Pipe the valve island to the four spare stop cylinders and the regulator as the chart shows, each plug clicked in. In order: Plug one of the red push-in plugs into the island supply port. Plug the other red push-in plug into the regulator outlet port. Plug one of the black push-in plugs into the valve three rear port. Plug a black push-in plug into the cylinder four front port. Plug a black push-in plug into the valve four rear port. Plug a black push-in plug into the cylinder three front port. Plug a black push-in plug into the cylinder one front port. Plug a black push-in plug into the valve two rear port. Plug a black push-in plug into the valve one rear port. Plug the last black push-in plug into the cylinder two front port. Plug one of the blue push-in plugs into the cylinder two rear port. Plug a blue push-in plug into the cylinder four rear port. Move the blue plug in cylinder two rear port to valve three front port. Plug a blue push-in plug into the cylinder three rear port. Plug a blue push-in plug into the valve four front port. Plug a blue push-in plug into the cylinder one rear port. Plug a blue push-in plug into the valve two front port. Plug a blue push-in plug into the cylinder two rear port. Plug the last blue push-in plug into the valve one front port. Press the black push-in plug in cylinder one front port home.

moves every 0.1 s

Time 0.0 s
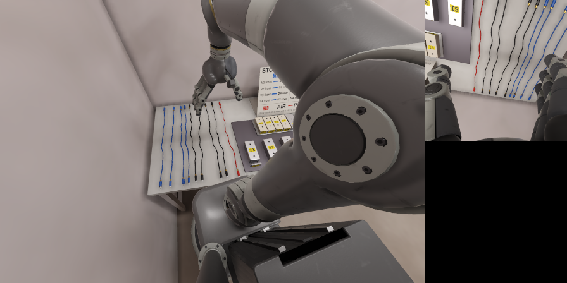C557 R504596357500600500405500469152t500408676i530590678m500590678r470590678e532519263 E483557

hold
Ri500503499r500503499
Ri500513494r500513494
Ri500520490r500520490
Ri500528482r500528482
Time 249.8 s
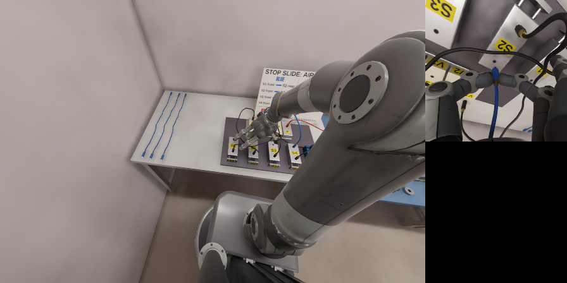C557 R555655353489598515408495462006t500484658i530598675m500513660r470603673e546521271 E513557

hold
R501500500r500496502
Rr500495502
hold
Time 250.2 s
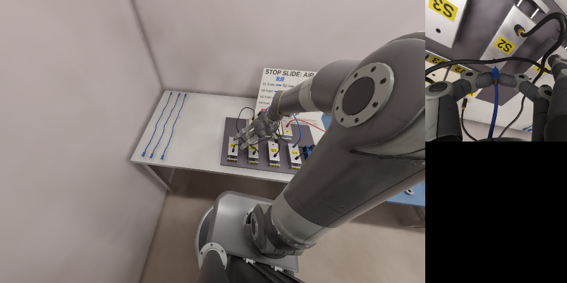C557 R555654353489598515408495462006t500484658i530595676m500513660r470597675e546521271 E513557

hold
hold
R500492500499501500500
R500482499499502499500
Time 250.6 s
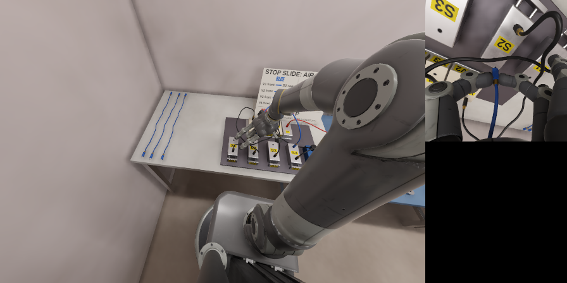C557 R555652353489598514407495463006t500484658i530595676m500513660r470594676e546521270 E513557

R500470497499503499500
R501460495499504499500
R502453494499506498500
R502449492498507498500
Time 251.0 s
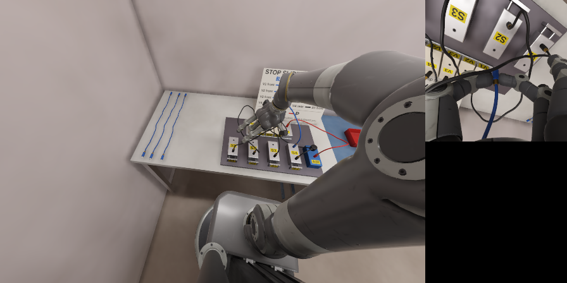C557 R556634351493599514405497470006t500484658i530595677m500513660r470594676e546519257 E513557

R502448492497507498500
R503448493497507497500
R505445493498509497500
R503446494498511498500
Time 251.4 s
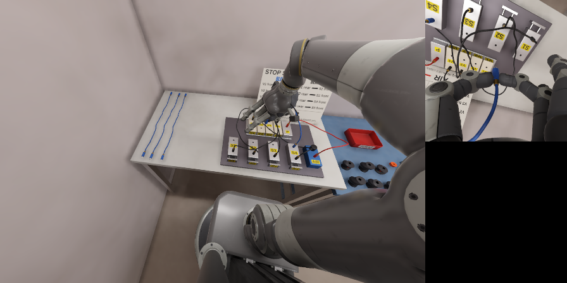C557 R557611348497599512402500481006t500484658i530595677m500513660r470594676e545519246 E513557

R504451499497514498500
R506456503496516498500
R506463506497518499500
R506471508497518499500
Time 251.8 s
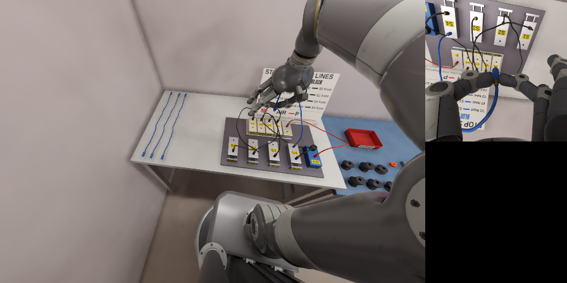C557 R559593349502600509400501506006t500484658i530595677m500513660r470594676e545519244 E513557

R507477510498518500500
R507482511498518500500
R508486512498518500500
R507489513499518500500
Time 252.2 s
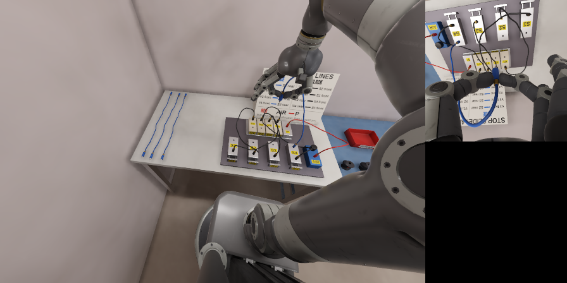C557 R563585354504600505406502533006t500484658i530595677m500513660r470594676e545519251 E513557

R508491514499518501500
R508492513500518501500
R508494514500518501500
R507496514500518501500
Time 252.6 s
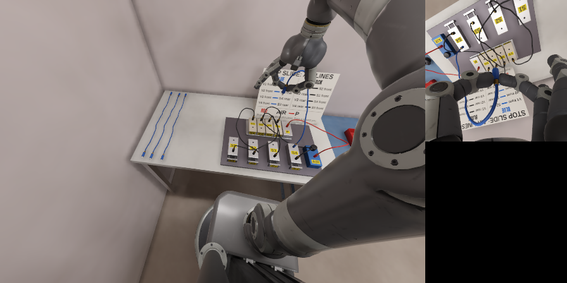C557 R566582360503600503419501558006t500484658i530595677m500513660r470594676e546519259 E513557

R507498515500518500500
R508499514500517500500
R507499513500517501500
R507500513500518501500
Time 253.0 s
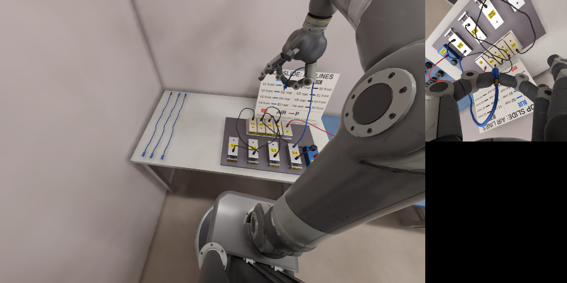C557 R569582366503600502438500578006t500484658i530595677m500513660r470594676e547520267 E513557

R507502512501518500500
R507504512501518500500
R507505511501518500500
R507506511501518500500
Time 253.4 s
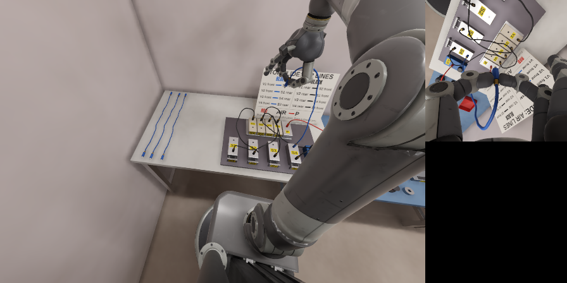C557 R572584371504600502462500593006t500484658i530595677m500513660r470594676e547522273 E513557

R507508509501517500500
R507509508501517499500
R507512508501518499500
R506514508501518499500
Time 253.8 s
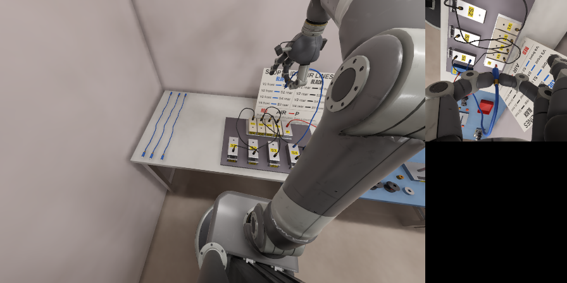C557 R575588375505600502489499599006t500484658i530595677m500513660r470594676e548523277 E513557

R506516506501518498500
R506518505501518498500
R506520504501517498500
R506522503501517497500
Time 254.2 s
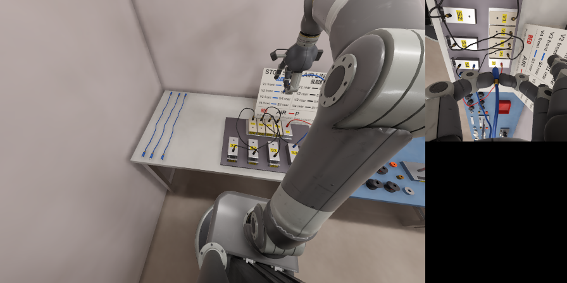C557 R578597377508600501516498599006t500484658i530595677m500513660r470594676e548524281 E513557

R505525502501517497500
R505528501500517497500
R506529501500518497500
R505531501500518497500
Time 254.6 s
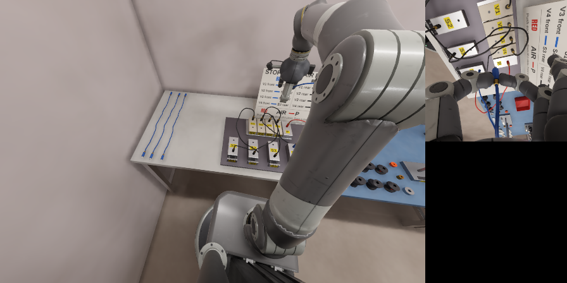C557 R580609378513599497543497590006t500484658i530595677m500513660r470594676e547525284 E513557

R505533501500517497500
R505535501499517497500
R505541501499516498500
R505546501500514498500
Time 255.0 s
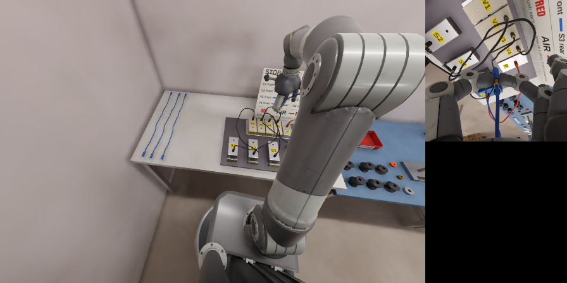C557 R583626378515599492564496577006t500484658i530595677m500513660r470594676e547528291 E513557

R503549500500509498500
R502550500
R501545499
R501538499
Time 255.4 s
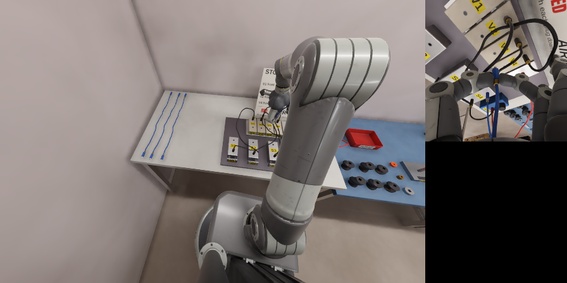C557 R583647378516598491568496573006t500484658i530595677m500513660r470594676e547533299 E513557

R501528499
R501520499
R501510499
hold
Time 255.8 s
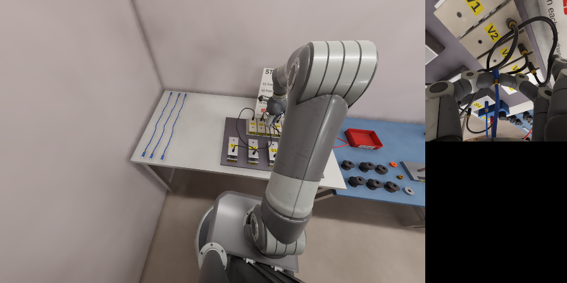C557 R584654378516598491568495574006t500484658i530595676m500513660r470594676e547535303 E513557

hold
R500500500
hold
R500501500
R500503500
R501505500
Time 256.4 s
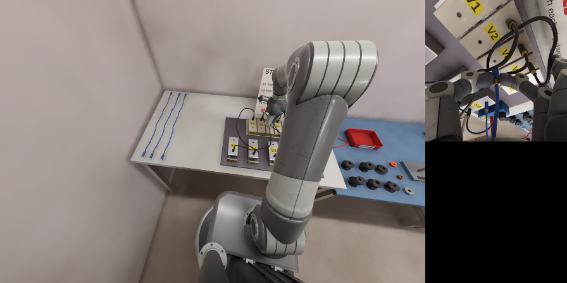C557 R584655378516598492567495574006t500484658i530595676m500513660r470594676e547535303 E513557

R501507499
R501509499500500501500
R501509500
R501509500
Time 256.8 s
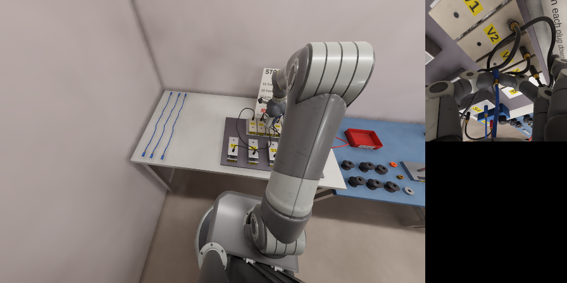C557 R584658378515598492567496574006t500484658i530595676m500513660r470594676e548536304 E513557

R500507499
R500505499
R501505500
R501505500
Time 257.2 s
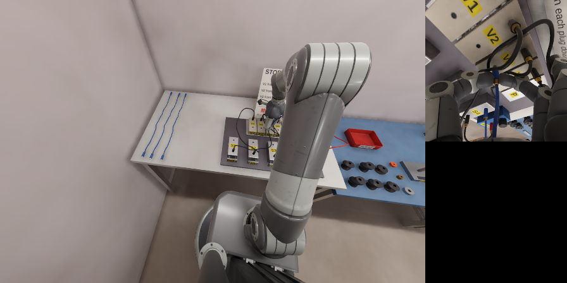C557 R584660378515598492567495574006t500484658i530595676m500513660r470594676e548537306 E513557

R500504500
R500504500
R500506500
R500507500
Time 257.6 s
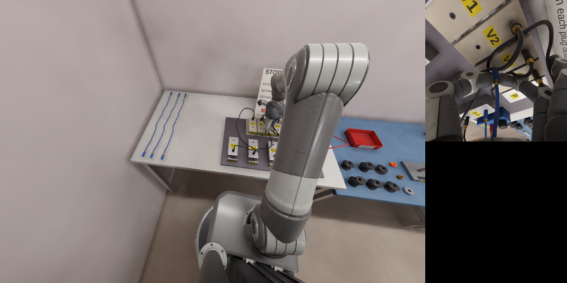C557 R584661378515598492567495574006t500484658i530595676m500513660r470594676e548537306 E513557

R500508500
R500509500
R500509500
R500510500
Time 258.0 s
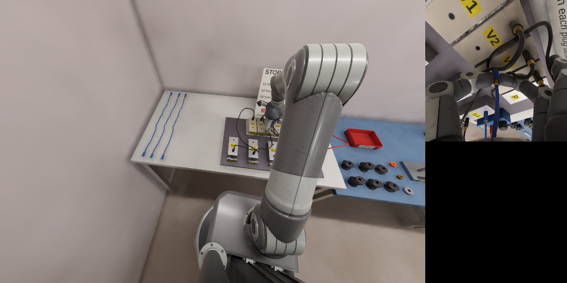C557 R584662378516598492567495574006t500484658i530595676m500513660r470594676e548537307 E513557

R500510500
R501510500
hold
hold
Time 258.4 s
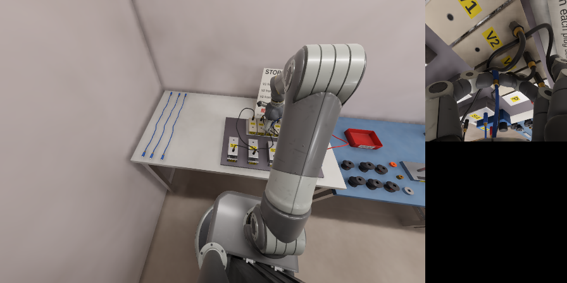C557 R584663378515598492567495574006t500484657i530595676m500513660r470594676e548538307 E513557

R500501501500500500500
hold
hold
hold
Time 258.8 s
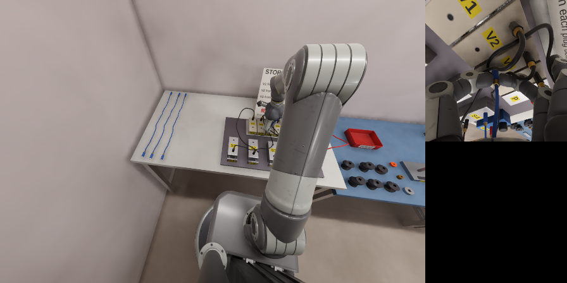C557 R584663378516598492567495574006t500484658i530595676m500513660r470594676e548538307 E513557

R500500500
hold
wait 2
Rt500518489i500500499r500501500
Rt500513492i500508496m500480487r500509496
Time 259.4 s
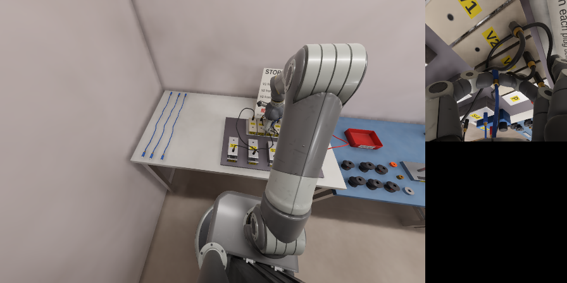C557 R584663378516598492567495574006t500484658i530595676m500513660r470595676e548537306 E513557

Rt500504497i500519489m500494496r500520489
Rt500498500i500522487m500503500r500522486
Rt500497500i500518488m500504500r500520486
Ri500518485r500514489
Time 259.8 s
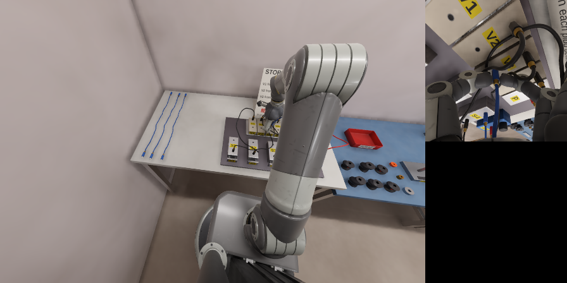C557 R584663378516598492567495574011t500482658i530619662m500516660r470619662e548537306 E513557

R500500501t500495500i500510491m500506500
R498497501499500501500t500492501i500505496m500508500
R496490501498500502500t500492500i500499501m500509500
R492478500497500506500t500493500m500507500
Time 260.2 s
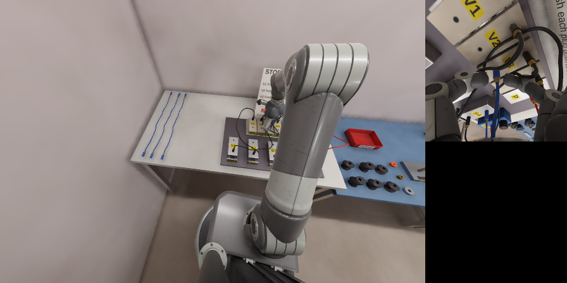C557 R583660378513599490567498574025t500475658i530626656m500523659r470624657e548537306 E513557

R488469499495501510500m500505501
R487470496493501514500t500501500
R486476494492500517500m500499500
R488479492491500517500t500503500m500497500
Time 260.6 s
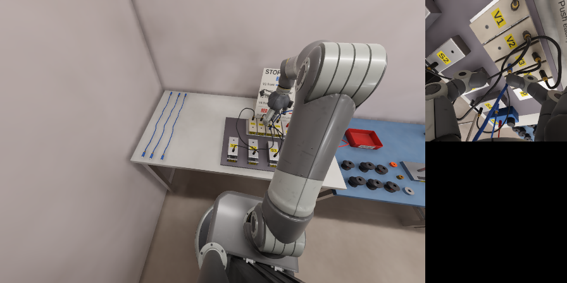C557 R576647375492598481566519573028t500474658i530625657m500526660r470624657e552536304 E513557

R488479491491500517500m500496500
R488477492491500517500
R488474492491500517500
R488467491491500518500
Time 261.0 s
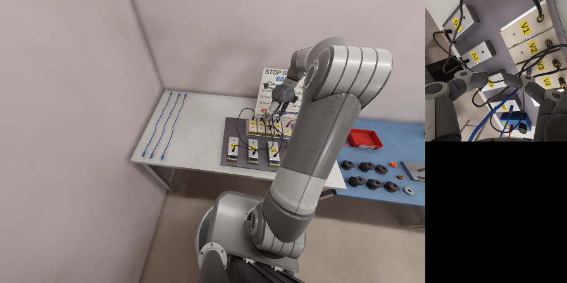C557 R570636371470590469558544569024t500475657i530625657m500522660r470625657e558539306 E513557

R489461491492500517500
R490455493493500514500
R490451494494499510500
R490449494497498506500
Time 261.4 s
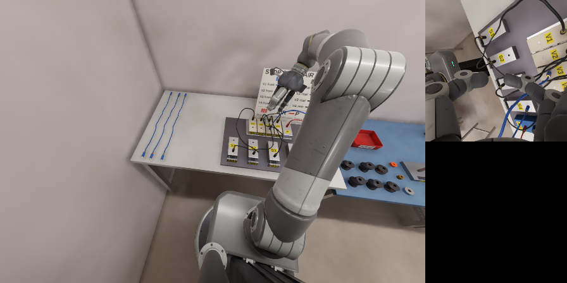C557 R566616368455581461549558565023t500475657i530625657m500522660r470625657e562539305 E513557

R487451494500497503500
R478457493503492501500
R469466492505487500500
R464475492507484500500
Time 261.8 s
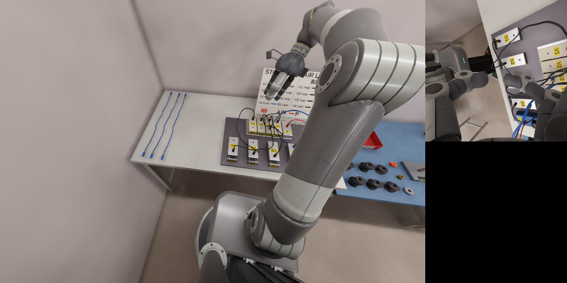C557 R555599365460583461538554575023t500475657i530625657m500522660r470625657e559533298 E513557

R463482492507484500500
R464488492507484501500
R464491492508484502500
R462495492508484503500
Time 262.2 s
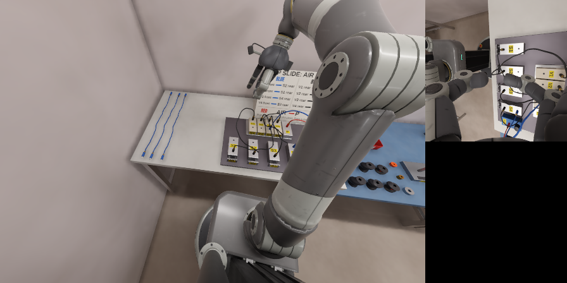C557 R539594361468587462517544588023t500475657i530625657m500522660r470625657e552528290 E513557

R462499492508484503500
R461503493508484503500
R460506493507484504500
R459511494507485505500
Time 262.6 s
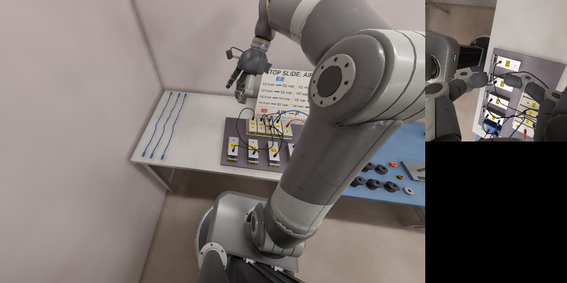C557 R522596358472589465492534594023t500475657i530625657m500522660r470625657e547525285 E513557

R458515495507485506500
R456518494506484506500
R456521495506484507500
R455525495505485507500
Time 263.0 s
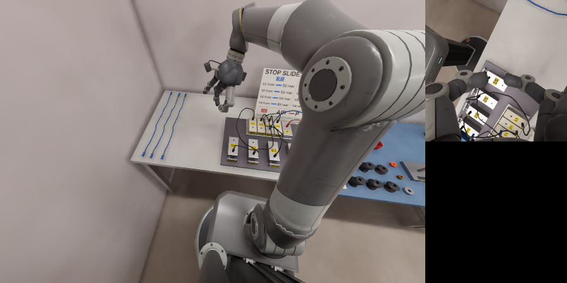C557 R502605356472590466466524591023t500475657i530625657m500522660r470625657e543525284 E513557

R456527496504485507500
R457528496504485507500
R457528496504485508500
R458527496503484508500
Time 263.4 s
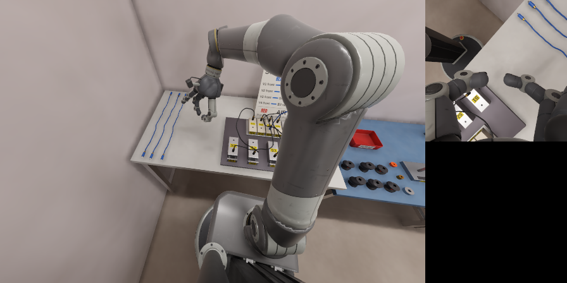C557 R483617354472588463443515581023t500475657i530625657m500522660r470625657e540528290 E513557

R458527497503484507500
R459528498503484507500
R461528498502484507500
R462527498501484507500
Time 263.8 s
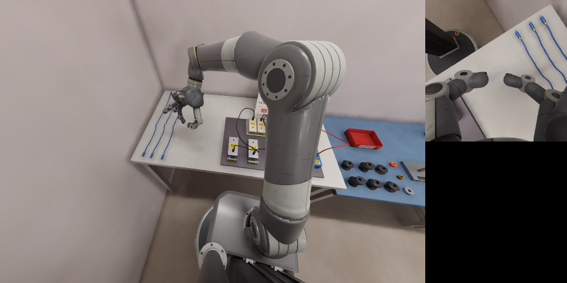C557 R465629352473587458423507564023t500475657i530625657m500522660r470625657e534534301 E513557

R462527498501484507500
R463527499501483506500
R464527498501483506500
R464529498501484506500
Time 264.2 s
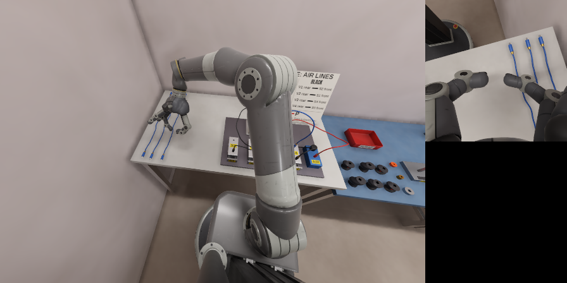C557 R449641351477584451409499541023t500475657i530625657m500522660r470625657e526545313 E513557

R464530497500484506500
R464532496499484506500
R465535495499484506500
R472534493499487505500
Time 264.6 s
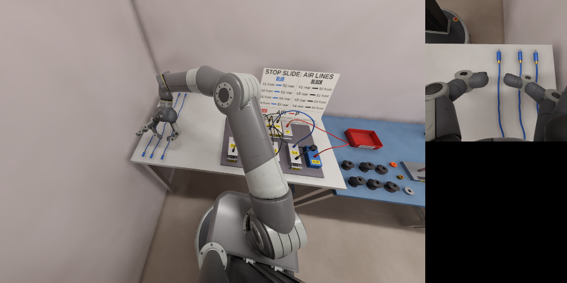C557 R433655348483581445402492518023t500475657i530625657m500522660r470625657e515561324 E513557

R480530493500492503500
R489523494500496502500
R495517495500498501500
R499509497
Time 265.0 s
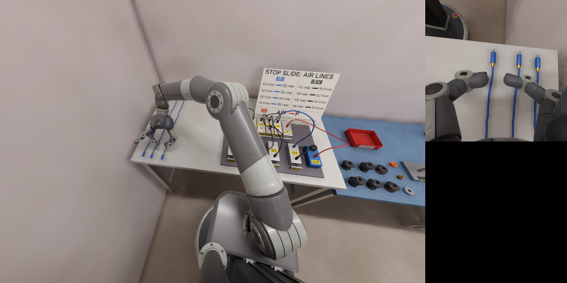C557 R429665346485581443401490511023t500475657i530625657m500522660r470625657e509570327 E513557

R500502499
hold
hold
R499504494500498500500
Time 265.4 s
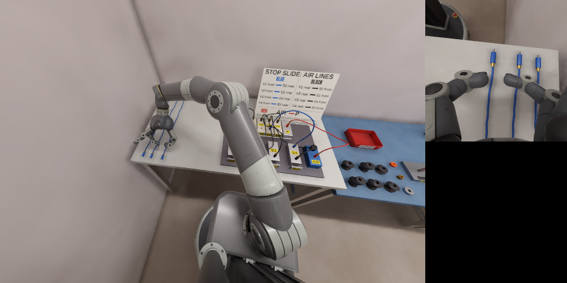C557 R429665346485581443401490511023t500475657i530625657m500522660r470625657e509570327 E513557

R499510488500496499500
R498517483500495499500
R497520482500494499500
R498520486500495499500
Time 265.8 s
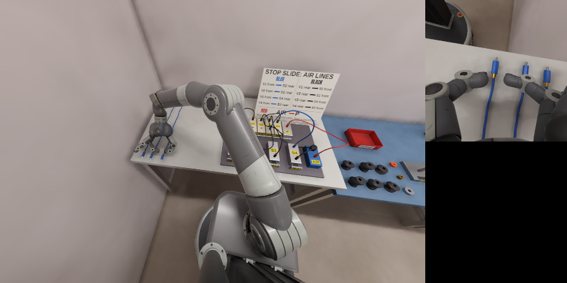C557 R428673338491581442400491503023t500475657i530625657m500522660r470625657e506572327 E513557

R498518492
R500513496
R500508498
hold
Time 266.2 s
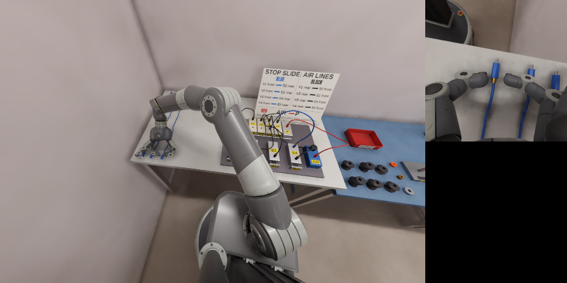C557 R428678337492581442400492502023t500476657i530625657m500522660r470625657e505574328 E513557

R500501500
Rt500500501
Rt500502501m500496500
R501501500500499499500t500503501m500495500
Rt500504500m500495500
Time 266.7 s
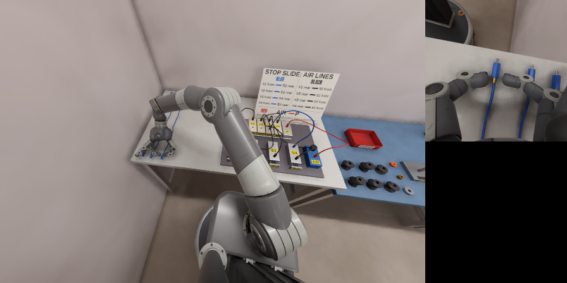C557 R428678337493581442400492502018t500477658i530625657m500519660r470625656e504574327 E513557

R500501500500500500500t500504500m500495500
Rt500504500m500495500
Rm500495500
Rt500503500m500495500
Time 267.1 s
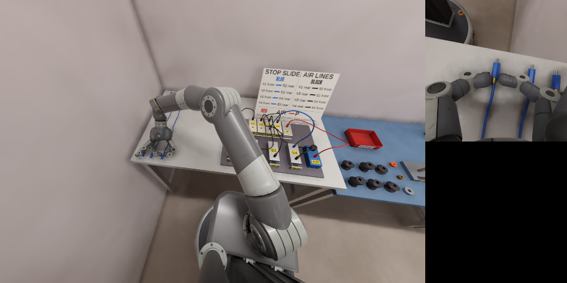C557 R428678337492581442400492502009t500481658i530625657m500513660r470625656e504574327 E513557

Rt500504500m500495500
Rt500504500m500495500
Rt500499500m500499499
Rt500502498i500497502m500494496r500497503
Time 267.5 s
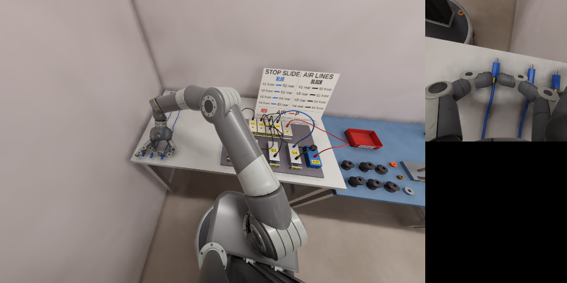C557 R428678337492581442400492502006t500482658i530625657m500512661r470625656e504574327 E513557

R500497499t500504498i500495505m500492496r500494505
R500492499t500504498i500494505m500494497r500493506
R500487500i500495504m500493497
R500484500t500505498i500495504m500492496r500494504
